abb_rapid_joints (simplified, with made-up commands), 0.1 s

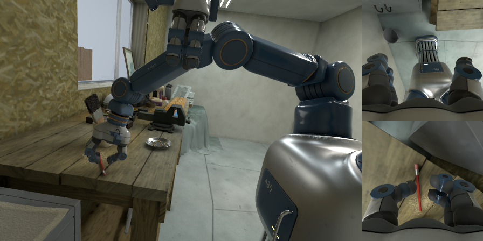R joints -23 81 -47 59 -130 -44 130, 663 -79 46, 23 16 -96, 85 45 28, 20, tips 0 -22 108, 15 20 110, -16 21 109. L joints -25 24 -2 95 -19 70 122, 444 59 355, 0 0 -100, 0 -100 0, 115, tips 0 72 116, 15 -71 117, -15 -71 117. Torso joints 317. Camera 422 424 325, 4 -97 -24, -99 -7 13
T_ROB_R: MoveAbsJ [-23.1,81.3,-47.0,58.8,-129.7,-43.6,130.4], v10, fine, tool0;
T_ROB_R: g_MoveTo 19.6;
T_ROB_R: Set_thumb [0.0,-21.7,108.2];
T_ROB_R: Set_index [15.0,20.4,109.6];
T_ROB_R: Set_middle [-15.6,20.7,109.4];
T_ROB_L: MoveAbsJ [-25.4,23.9,-1.6,95.5,-18.8,70.0,121.9], v10, fine, tool0;
T_ROB_L: g_MoveTo 114.6;
T_ROB_L: Set_thumb [0.0,72.0,115.6];
T_ROB_L: Set_index [15.2,-70.7,117.3];
T_ROB_L: Set_middle [-15.2,-70.7,117.3];
Set_torso [316.5];

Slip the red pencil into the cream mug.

T_ROB_R: MoveAbsJ [-23.5,82.3,-48.0,57.2,-131.4,-45.4,129.2], v80, fine, tool0;
T_ROB_R: g_MoveTo 19.4;
T_ROB_R: Set_thumb [0.0,-21.6,108.3];
T_ROB_R: Set_index [15.0,21.2,109.3];
T_ROB_R: Set_middle [-15.2,21.4,109.2];
